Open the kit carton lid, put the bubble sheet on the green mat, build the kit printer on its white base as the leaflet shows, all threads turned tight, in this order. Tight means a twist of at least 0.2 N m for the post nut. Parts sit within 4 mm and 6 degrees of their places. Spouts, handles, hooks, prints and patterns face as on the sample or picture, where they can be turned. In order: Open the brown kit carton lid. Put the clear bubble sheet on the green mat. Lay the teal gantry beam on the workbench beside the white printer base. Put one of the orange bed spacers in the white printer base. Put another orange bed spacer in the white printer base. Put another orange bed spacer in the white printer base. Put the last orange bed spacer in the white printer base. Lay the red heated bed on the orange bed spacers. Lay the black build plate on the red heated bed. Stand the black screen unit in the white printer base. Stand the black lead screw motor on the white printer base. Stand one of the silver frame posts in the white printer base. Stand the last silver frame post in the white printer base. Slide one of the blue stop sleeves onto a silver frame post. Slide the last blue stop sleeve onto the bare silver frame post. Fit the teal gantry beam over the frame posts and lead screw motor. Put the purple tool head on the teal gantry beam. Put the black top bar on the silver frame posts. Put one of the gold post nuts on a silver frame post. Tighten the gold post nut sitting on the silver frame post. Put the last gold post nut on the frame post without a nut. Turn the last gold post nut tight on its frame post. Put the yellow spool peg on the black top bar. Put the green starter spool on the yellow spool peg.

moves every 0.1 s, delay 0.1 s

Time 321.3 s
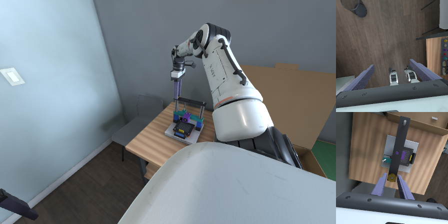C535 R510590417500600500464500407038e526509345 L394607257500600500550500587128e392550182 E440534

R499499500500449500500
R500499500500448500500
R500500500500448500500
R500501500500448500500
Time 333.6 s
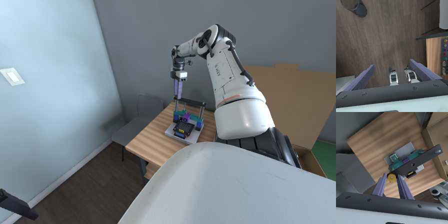C535 R511590417500600500546500411038e530511346 L394607257500600500550500587128e392550182 E440534

R500500500500448500500
R500500500500448500500
R500500500500448499500
R500500500500448499500
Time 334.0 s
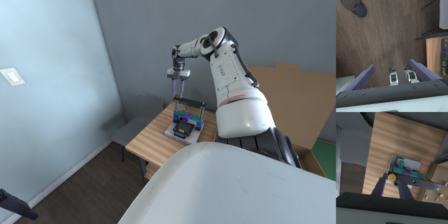C535 R511590417500600500598500480038e534513347 L394607257500600500550500587128e392550182 E440534

R500500500500448500500
R500500500499448500500
R500500500499448500500
R500500500500448500500
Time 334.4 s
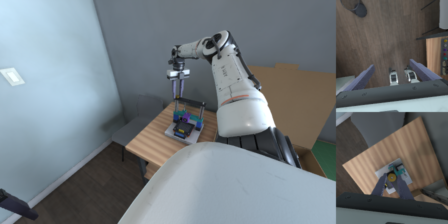C535 R510590417501600500588500548038e536514347 L394607257500600500550500587128e392550182 E440534

R500500500500448500500
R500500500500448500500
R500500500500448500500
R500501500499452500500
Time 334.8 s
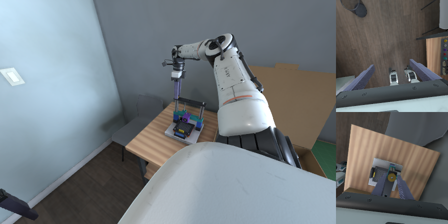C535 R510590417500600501526499596038e538516348 L394607257500600500550500587128e392550182 E440534

R500500500499470500500
R500500500500490500500
hold
R500500500500500500480
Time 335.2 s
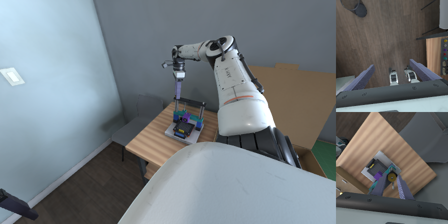C535 R511590417500600500490500599038e539517348 L394607257500600500550500587128e392550182 E440534

hold
hold
hold
hold
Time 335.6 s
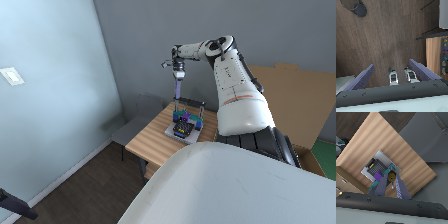C535 R510590417500600500490500599028e539517348 L394607257500600500550500587128e392550182 E440534

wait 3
R500500500500501500500
R500500500500502500500
hold
R500500500500500500500
hold
hold
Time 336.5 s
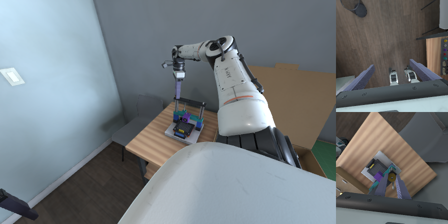C535 R510590417500600500490500600028e539517348 L394607257500600500550500587128e392550182 E440534

hold
hold
R500500500500500500510
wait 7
R500496500
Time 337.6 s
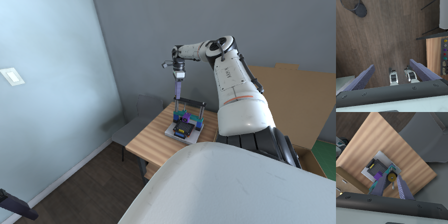C535 R510590417500600500490500600038e538517348 L394607257500600500550500587128e392550182 E440534

R500492500
R501483500
R505476500500499500506
R519477500
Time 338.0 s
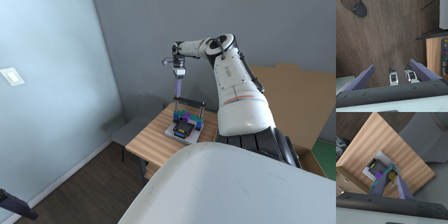C535 R511583418500600500490500599038e538515347 L394607257500600500550500587128e392550182 E440534

R534484499500498500500
R544493496500497500500
R548500492500496500500
R546505488500496499500e539500487
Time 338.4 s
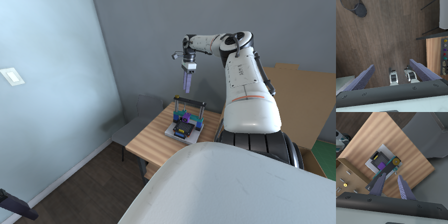C535 R527578416500600501486499599044e547515345 L394607257500600500550500587128e392550182 E440534

R543508485499496499500e533494482
R542509481499497500500e532491480
R542511478500497500500e533491477
R541514475500496499500
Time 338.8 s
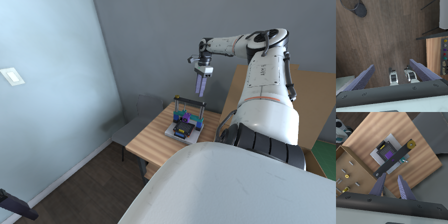C535 R546582409499600500481499598044e564513338 L394607257500600500550500587128e392550182 E440534

R540516473499496499500
R538517470499496499500
R537518468499496499500
R535518466499496500500
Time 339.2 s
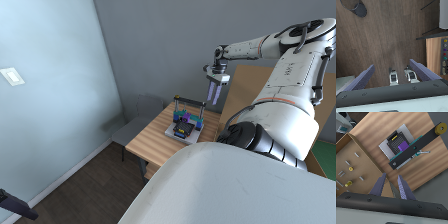C535 R563590396500600500474500597044e577509325 L394607257500600500550500587128e392550182 E440534

R532519465500496500500
R529519463500496499500
R528520462499495499500
R526521462499495500500
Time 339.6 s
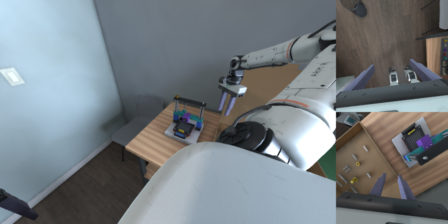C535 R577598380500600501468499595044e586506311 L394607257500600500550500587128e392550182 E440534

R524522461499496500500
R522522460499496500500
R520523460500496500500
R516523463500496500500e494484486
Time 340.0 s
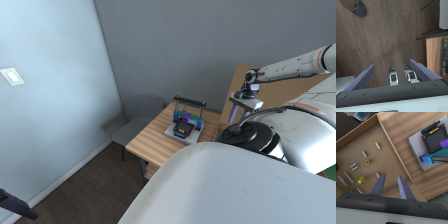C535 R587608363500600500461500592044e592506298 L394607257500600500550500587128e392550182 E440534

R513521467499496500500e473465508
R513520468499497499500e471469515
R514523466500497499500e484485509
R514527463500496500500e497497502
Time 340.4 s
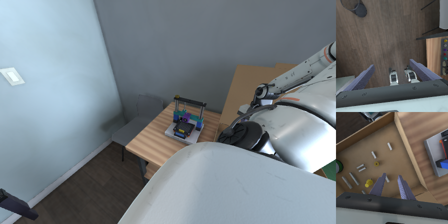C535 R594620345500600500455500589044e584495298 L394607257500600500550500587128e392550182 E440534

R511531462500496500500e502504504
R508534465500497500500e505510507
R506537471499497500500
R505536478499497500500
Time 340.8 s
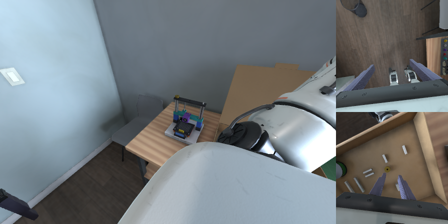C535 R598633331500600500451499587044e586497299 L394607257500600500550500587128e392550182 E440534

R503527487
R501517495500499499500
R500508499
hold
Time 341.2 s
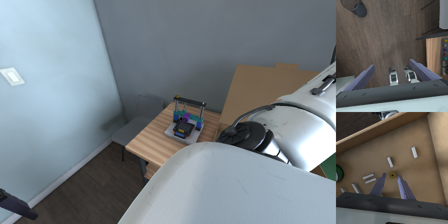C535 R599643327500600500449500586044e589505304 L394607257500600500550500587128e392550182 E440534

hold
hold
R499503500
R499506501
R500510501
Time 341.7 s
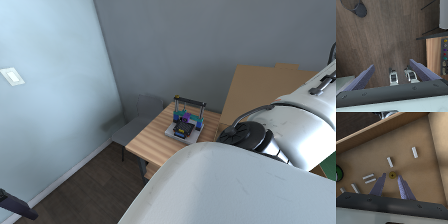C535 R598644327500600500449500586044e589505304 L394607257500600500550500587128e392550182 E440534

R500512501
R500511501
R500508500
hold
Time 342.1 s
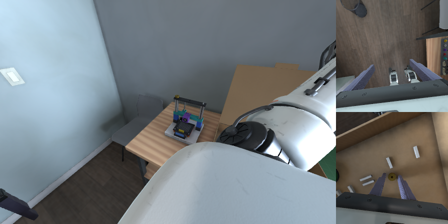C535 R598649327500600500449500586044e590509307 L394607257500600500550500587128e392550182 E440534

R500501500
hold
R500500500501500500474
hold
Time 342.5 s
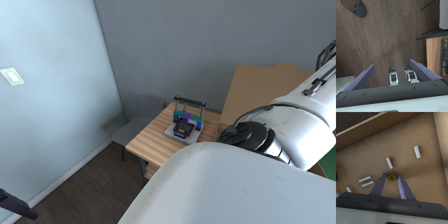C535 R598650327500600500449500586044e590510308 L394607257500600500550500587128e392550182 E440534

hold
hold
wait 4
R500497500
R500492500
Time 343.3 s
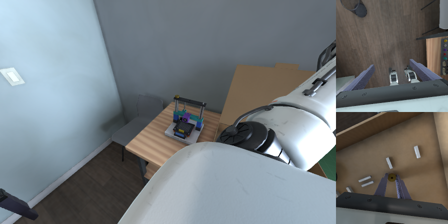C535 R598650327500600501449499586028e590510308 L394607257500600500550500587128e392550182 E440534

R500480502499503500500
R499468506500506501500
R497461514500510501500
R494459522500513500500
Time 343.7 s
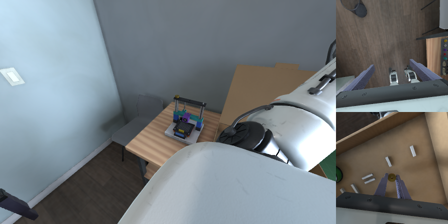C535 R598641328500600500453500588028e588503303 L394607257500600500550500587128e392550182 E440534

R492460528500515500500
R490463532500516500500
R488466534500517501500
R486468535500517501500
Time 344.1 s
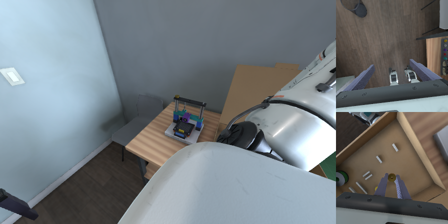C535 R594621342501600500477500597028e579491302 L394607257500600500550500587128e392550183 E440534

R485469536500517500500e479488512
R484471535501517500500e478489514
R482473534501517500500
R482473534500517500500
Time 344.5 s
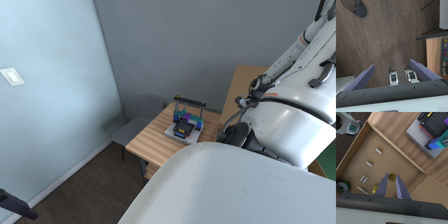C535 R587608357500600500503500600028e569487308 L394607257500600500550500587128e392550182 E440534

R480474534500517501500
R478475534501517501500
R476475534501518500500
R473476534500518500500
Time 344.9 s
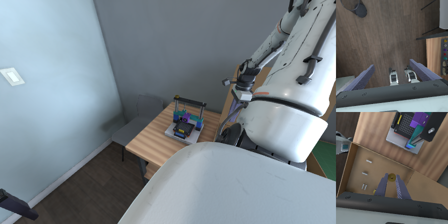C535 R579598371500600500527500596028e562485313 L394607257500600500550500587128e392550182 E440534

R470477533500517500500
R468479531501516500500e473501516
R466480529501515500500e472502516
R464483527500515500500
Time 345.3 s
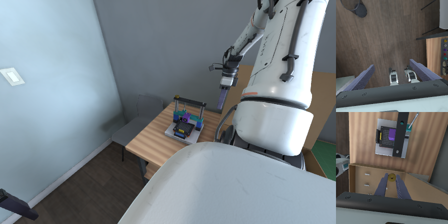C535 R566587385501600500551500586028e551485321 L394607257500600500550500587128e392550182 E440534

R465491522500513500500e485505512
R469499516501510501500e496506508
R481503509501506501500e502504504
R492506503500503500500e504503503
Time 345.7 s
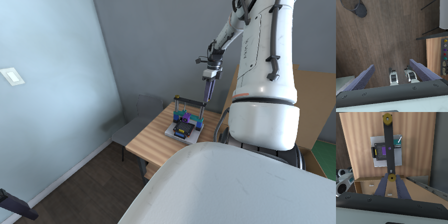C535 R550583396500600500568500573028e543488327 L394607257500600500550500587128e392550182 E440534

R498505501
hold
hold
hold
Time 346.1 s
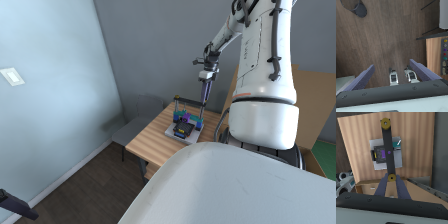C535 R549585396501600500569500572028e544489327 L394607257500600500550500587128e392550182 E440534

R500500500
R499502500e504501499
R499504499e506502500
R500505499e505502500
R501505500500501500500e504502501
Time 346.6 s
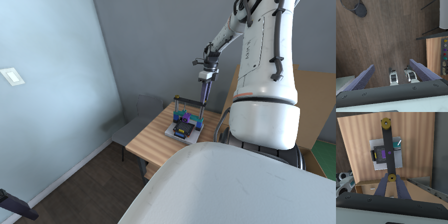C535 R549586396501600500569500572028e545489327 L394607257500600500550500587128e392550182 E440534

R500506500e503503502
R500506500
R500505500
R500505500
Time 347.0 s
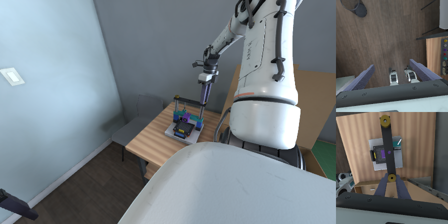C535 R549588396501600500570500572028e547490328 L394607257500600500550500587128e392550182 E440534

R500500500
R500500500
hold
hold
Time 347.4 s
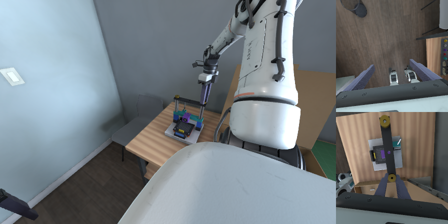C535 R549588396501600500570500572027e547490328 L394607257500600500550500587128e392550182 E440534

hold
hold
R500500500500503500500
R500501500500520500500
R500501500500539500500
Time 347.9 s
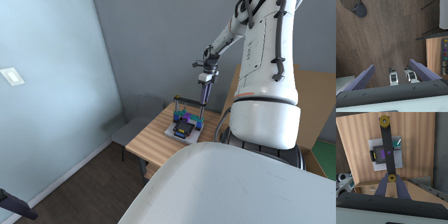C535 R549588396501600500571500570027e547490328 L394607257500600500550500587128e392550182 E440534

R500501500500548500500
R500501500500549500500e487499502
R501501500500549500500e495500501
R501501500500549500500e498500501
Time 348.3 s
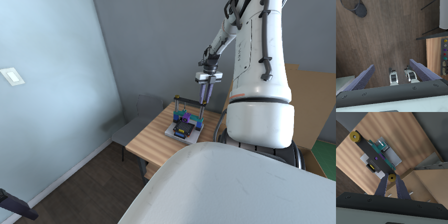C535 R549588396500600500599500511027e540489329 L394607257500600500550500587128e392550183 E440534

R500501500500549500500e497500501
R500501500500549499500e496500501
R500501500500549499500e497500500
R501501500500549500500e497500500
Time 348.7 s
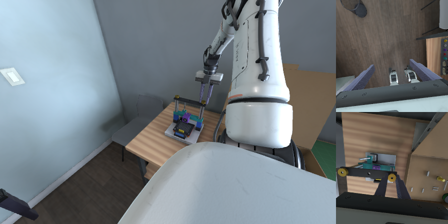C535 R549588396500600500574500433027e539489329 L394607257500600500550500587128e392550182 E440534

R501501500500549500500e496500501
R500501500500549499500e498500500
R500500500500549499500e498500500
R500500500500549500500e498500500
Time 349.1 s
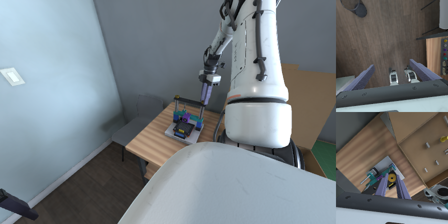C535 R549588396500600500508500400027e538489329 L394607257500600500550500587128e392550183 E440534

R500500500500549500500e498500501
R500500500500550500500e499500500
R500500500500550499500e498500500
R500500500500546500511e498500500
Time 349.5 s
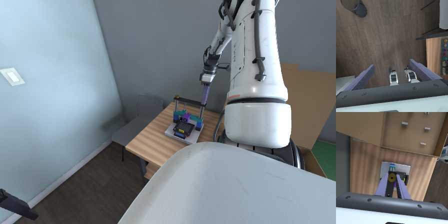C535 R549588396500600500445500417027e537489329 L394607257500600500550500587128e392550182 E440534

R500500500500528500500
hold
hold
R500500500500500500500
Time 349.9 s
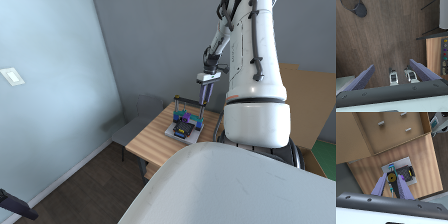C535 R549588396500600500415500448038e536489329 L394607257500600500550500587128e392550182 E440534

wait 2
R500500500500477500500
R499500500500455500500
R500500500499448500500
R500500500499448500500
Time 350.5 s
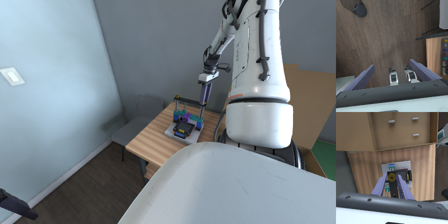C535 R549588396501600500437500423038e540489329 L394607257500600500550500587128e392550182 E440534

R500500501500448500500
R500500500500448501500
R500500500500448501500
R500500500500448500500
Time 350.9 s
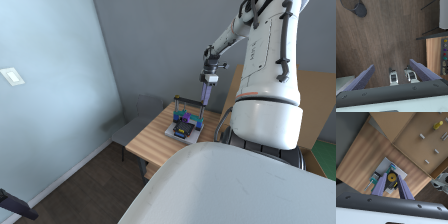C535 R549588396500600499512499401038e551491328 L394607257500600500550500587128e392550182 E440534

R500500500500448500500
R500500500500448500500
R500500500500448500500
R500501500500448500500
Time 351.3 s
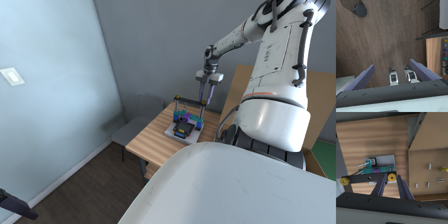C535 R549588396500600500580500440038e560495327 L394607257500600500550500587128e392550182 E440534

R500500500500448500500
R500500500499447500500
R500500500499447500500
R500500500500448500500
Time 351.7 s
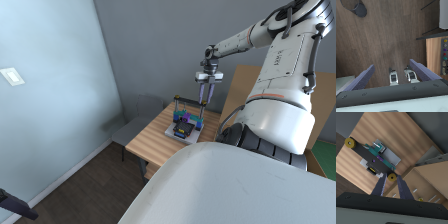C535 R549588396501600500599500516038e567500327 L394607257500600500550500587128e392550182 E440534

R500500500500448500500
R500500500500448500500
R500501500499448500500
R500500500499448500500
